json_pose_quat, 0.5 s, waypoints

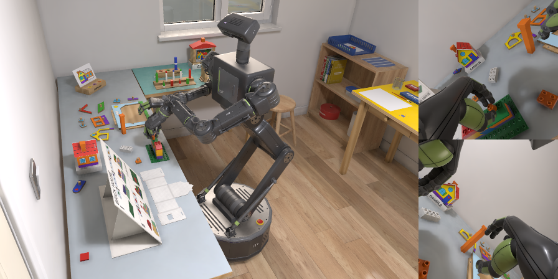R 378 -383 110, 64 -30 -71, 73 -6 68, 55, tips 15 12 124, 24 81 125, 6 81 125, -10 40 66, -22 39 60. L 417 -200 86, 0 -1 -100, -97 24 0, 13, tips 15 -32 123, 24 -59 125, 5 -61 124, -10 -43 56, -22 -42 51. Base. Camera 1033 1226 1109, -47 -68 -56, -84 54 3
{"right": {"position": [0.378, -0.383, 0.110], "rotation": [0.346, 0.710, 0.592, 0.159], "gripper": 0.055, "thumb": [0.015, 0.012, 0.124], "index": [0.024, 0.081, 0.125], "middle": [0.006, 0.081, 0.125], "ring": [-0.010, 0.040, 0.066], "little": [-0.022, 0.039, 0.060]}, "left": {"position": [0.417, -0.200, 0.086], "rotation": [0.004, 0.617, -0.787, 0.004], "gripper": 0.013, "thumb": [0.015, -0.032, 0.123], "index": [0.024, -0.059, 0.125], "middle": [0.005, -0.061, 0.124], "ring": [-0.010, -0.043, 0.056], "little": [-0.022, -0.042, 0.051]}, "base": [0.000, 0.000, 0.000]}

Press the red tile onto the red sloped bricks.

{"right": {"position": [0.378, -0.382, 0.110], "index": [0.024, 0.082, 0.125], "ring": [-0.010, 0.040, 0.065]}, "left": {"position": [0.432, -0.118, 0.159], "rotation": [0.076, 0.621, -0.779, 0.047], "gripper": 0.038, "thumb": [0.015, -0.019, 0.124], "index": [0.024, -0.074, 0.125], "middle": [0.006, -0.073, 0.125], "ring": [-0.010, -0.041, 0.063], "little": [-0.021, -0.039, 0.056]}}
